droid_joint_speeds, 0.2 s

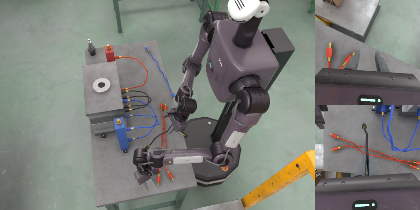R joints 14 0 -60 108 -23 -102 73, 354 120 191, 36 6 -93, 16 -99 0, 6. L joints 15 19 -14 80 -2 -102 121, 491 342 66, -15 39 -91, 93 36 0, 38. Torso joints 754. Base. Camera 540 672 1348, -11 -52 -85, -98 19 1

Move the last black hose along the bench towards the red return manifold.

[0.02, -0.03, 0.02, -0.07, 0.00, 0.03, -0.02, 0.95, 0.05, -0.01, 0.01, -0.10, -0.01, 0.03, -0.02, 0.65, 0.000, -0.235, -0.110, 0.00]
